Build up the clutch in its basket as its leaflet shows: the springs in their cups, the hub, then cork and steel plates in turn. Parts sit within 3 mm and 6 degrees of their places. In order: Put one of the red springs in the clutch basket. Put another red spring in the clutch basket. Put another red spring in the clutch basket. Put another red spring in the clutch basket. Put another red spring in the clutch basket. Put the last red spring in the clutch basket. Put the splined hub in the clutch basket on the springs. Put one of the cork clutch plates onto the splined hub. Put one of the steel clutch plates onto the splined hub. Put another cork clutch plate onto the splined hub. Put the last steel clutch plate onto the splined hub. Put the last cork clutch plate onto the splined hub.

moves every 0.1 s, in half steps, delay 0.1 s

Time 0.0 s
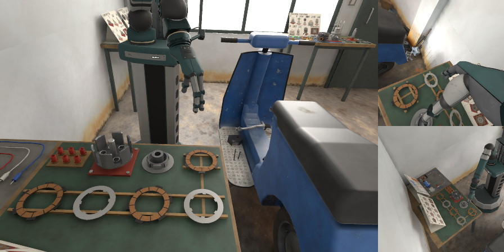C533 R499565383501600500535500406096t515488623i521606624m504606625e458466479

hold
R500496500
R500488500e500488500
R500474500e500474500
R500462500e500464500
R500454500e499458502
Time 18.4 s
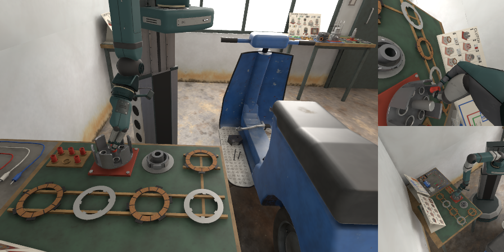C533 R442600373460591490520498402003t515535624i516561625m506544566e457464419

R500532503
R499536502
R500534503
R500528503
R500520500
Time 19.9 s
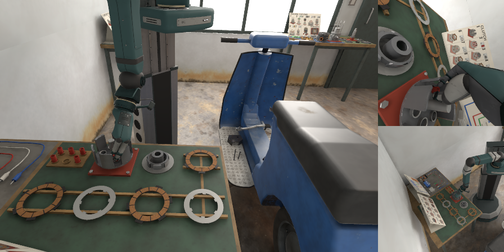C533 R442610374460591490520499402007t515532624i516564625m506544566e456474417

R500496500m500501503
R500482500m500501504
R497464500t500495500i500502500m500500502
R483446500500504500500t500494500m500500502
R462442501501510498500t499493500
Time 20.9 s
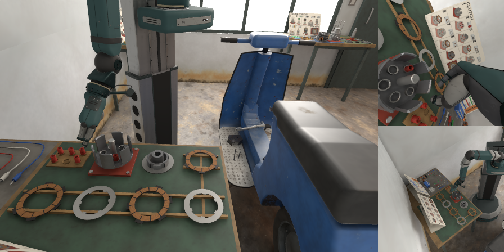C533 R417599376463593500498499400016t515524624i515567625m507544572e443463425

R436546514501514498500m500500502
R466548509500508500500t500501500
R488538503
R499520502m500500501
R500508503
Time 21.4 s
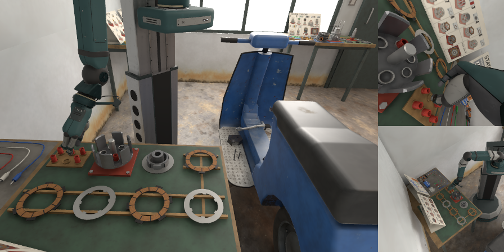C533 R408609378464593503492500400014t515526624i515567625m507544574e438473425

hold
hold
hold
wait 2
R500516497
R498532496
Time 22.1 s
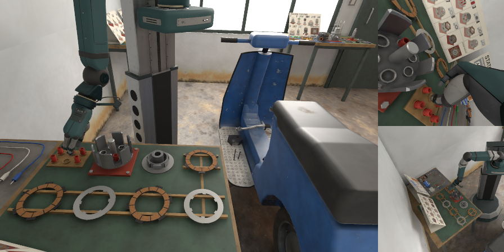C533 R408610378464593503492500400014t515526624i515567625m507544574e437475425

R498538496
R498532499t500504500i500495500
R500518500500500500500
Rt500504500i500495500
Rt500504500i500495500
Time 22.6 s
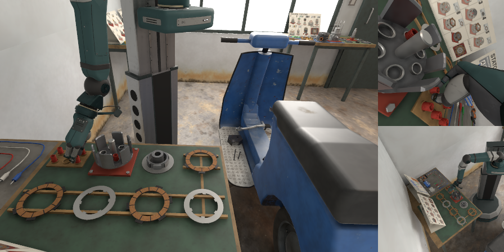C533 R408617378464593503492500400009t515529624i515562626m507544574e437481424

Rt500504500
Rt500504500
Rt500499500
Rt500504499i501493498m500500499
Rt501509497i502489496m500500497
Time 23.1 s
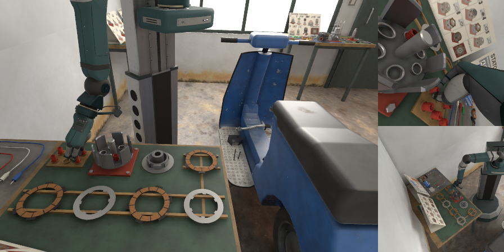C533 R408617378464593503492500400005t515531624i516559626m507544574e437481424

R500498500t501511497i502488496
R500480500t501509497i502492497m500500497
R500458500t501507498i501493498m500500497
R500430500i501494498m500500497
R507410500t500506498i500495498m500500497
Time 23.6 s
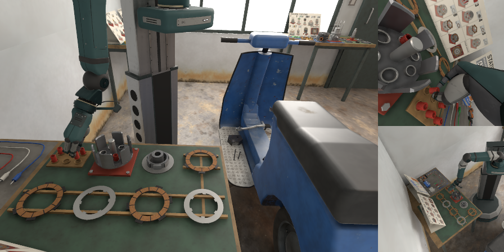C533 R408608377463593503492499400004t515532624i516558625m507544569e438473425

R538418503501494498500t500505499m500500497
R568442509501488498500m500500497
R588472514500484500500i501495499m500500497
R588500516500484500500t501505499
R557522511501490498500i501496499
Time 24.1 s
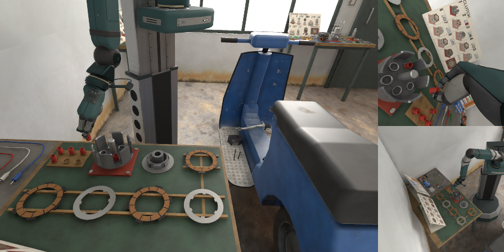C533 R424595380463593499501500400004t515532624i516558625m507544565e445459426

R525534504501496498500m500500501
R507524500500498500500
hold
hold
hold
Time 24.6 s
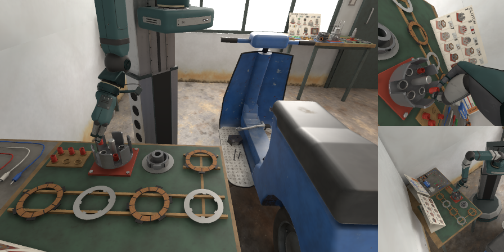C533 R429600381464593498505500400004t516532624i516558625m507544566e448462423

hold
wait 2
R500516500
R500532500
R498536499
R498534499
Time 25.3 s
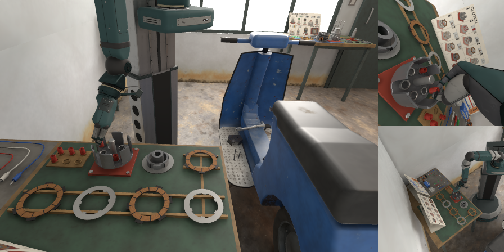C533 R429604381464593498505500400004t516532624i516559625m507544566e448467422

R502528501
R502522501
R500512500
hold
hold
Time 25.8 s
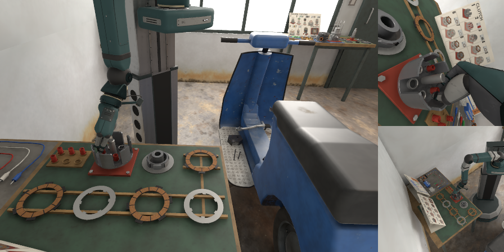C533 R429610381464593498505500400004t516532624i516559625m507544566e447472420

Rt501503499i500497499
Rt500501500i500499500
Rt500499500i500501500
Rt500497500i500503500
Rt500496500i500504500
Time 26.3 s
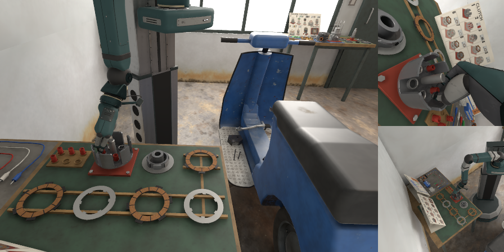C533 R429610381464593498505500400006t516531624i516560626m507544566e447472420

hold
Rt500499500i500503500m500500502
Ri499502500m499501504
hold
Rm500501503
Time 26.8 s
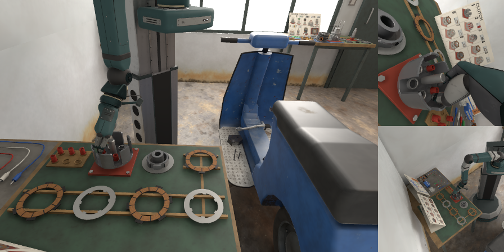C533 R429610381464593498505500400011t516528624i515565626m506545569e447472420

Rm500500502
Rm500500502
Rm500500502
R500496500
R500482500
R498464499500502497500t500498500i500503500m500499501
R486448499498512493500
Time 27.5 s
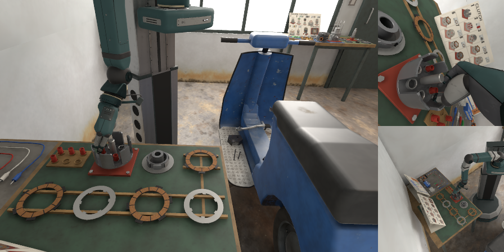C533 R429607381464593498504500400012t516528624i515565626m506545572e447468421

R470444500494524485500i500502500m500499501
R453462499490540477500m500499501
R440486500486550472500
R433498499485554471500
R432500504483554470500
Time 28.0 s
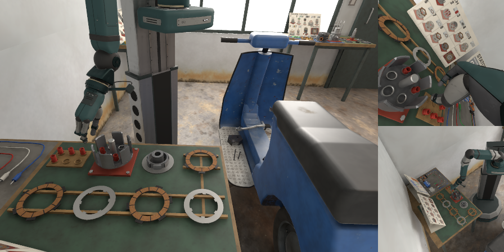C533 R418598380482598498471493405014t516526624i515567626m507543574e441462427

R431498508482554471500
R430498510481554473500
R432500511481552473500
R432502514479552474500
R432504516478552473500
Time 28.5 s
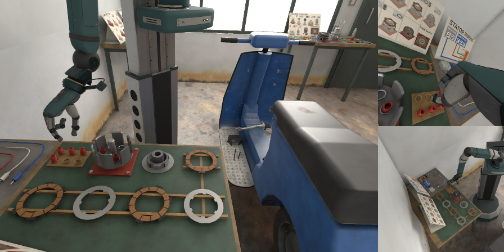C533 R401598381506598483426493433014t516526624i515567626m507543574e430465433

R435512519479550474500
R445536516483542480500
R459558514487530488500
R478558509492516494500
R494542505
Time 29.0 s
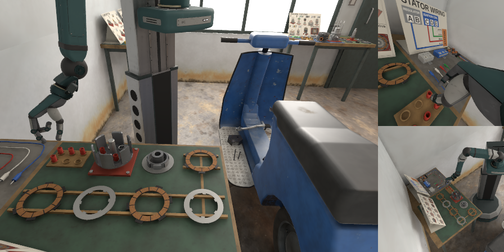C533 R387607384515592464406502467014t516526624i515567626m507543574e423477435

R498522503
hold
hold
hold
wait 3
R503504490500498500500
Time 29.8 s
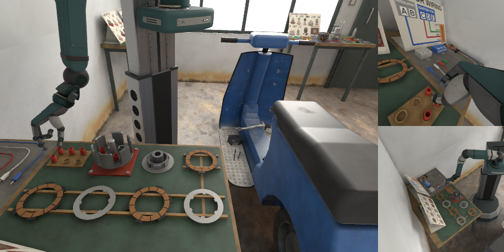C533 R387611384514592463405502467014t516526624i515567626m507543574e422479435

R506508479500496500500
R507516475500496500500
R504520478500496500500
R504522488
R501520496t500505500i500494500
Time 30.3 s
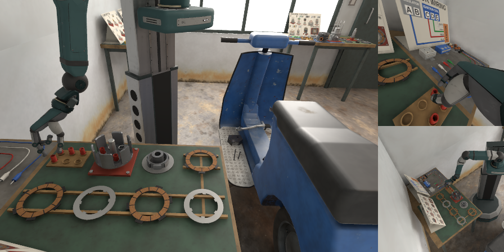C533 R388615379515592464407502464014t516526624i515567626m507543574e424485432

R500512500
Ri500494500
R500500500t499504500i500495500
Rt499504500
hold
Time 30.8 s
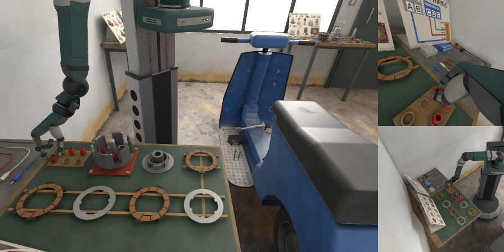C533 R388617379516592464407502464005t515532624i515560626m507543574e424486432

Rt501503499i501494498
Rt501507497i502490496m500500497
Rt501509497i502489496
R500496500m500500497
R500480500t501508498i501493498m500500497
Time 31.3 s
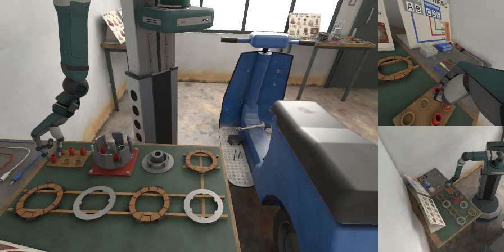C533 R388617379516592464407502464003t515532624i516558625m507544571e424486432

R500460500t501507498i501494498m500500497
R503434500t501506498i501495498m500500497
R507414500500498500500m500500497
R533418500500494500500t501505499i500495499m500500497
R564434498500490500500
